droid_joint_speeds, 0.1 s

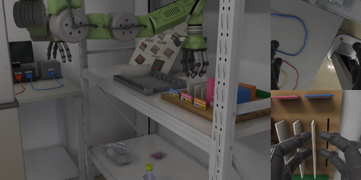R joints 0 6 69 34 51 -139 -38, 573 -208 101, 0 -4 -100, -1 100 -4, 13, tips 18 -15 146, 18 14 146, -18 15 146, -18 -15 146. L joints 65 -33 86 58 58 -145 102, 238 524 82, 0 0 -100, 32 -95 0, 126, tips 18 74 147, 18 -74 147, -18 -74 147, -18 74 147. Torso joints 823. Base. Camera -166 -1137 359, 45 85 -27, 89 -46 -1

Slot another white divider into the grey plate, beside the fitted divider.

[0.04, 0.02, -0.08, 0.03, -0.05, 0.07, -0.09, 0.90, 0.000, 0.000, 0.000, 0.000, 0.000, 0.000, 0.000, 0.000, 0.000, 0.000, 0.000, 0.000, 0.00, -0.01, 0.00, 0.00, 0.00, 0.00, 0.00, 0.00, 0.000, 0.000, 0.000, 0.000, 0.000, 0.000, 0.000, 0.000, 0.000, 0.000, 0.000, 0.000, 0.000, 0.000, 0.000, 0.00]
